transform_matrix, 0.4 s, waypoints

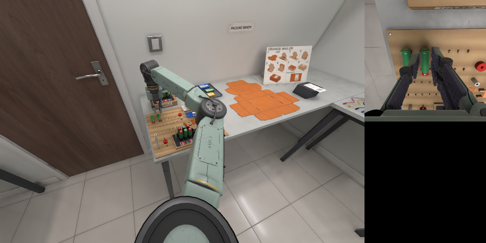R 809 201 53, 0 0 -100, 40 -91 0, 22. Base. Head 4 44. Camera 238 6 521, 72 5 -70, 7 -100 0
matrix: 0.915 0.404 -0.003 0.809 0.404 -0.915 -0.002 0.201 -0.003 0.000 -1.000 0.053; gripper: 0.022
base: 0.000 0.000 0.000
head: 0.075 0.770

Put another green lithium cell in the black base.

matrix: 0.905 0.425 -0.002 0.809 0.425 -0.905 -0.001 0.201 -0.002 0.000 -1.000 0.024
head: 0.072 0.770
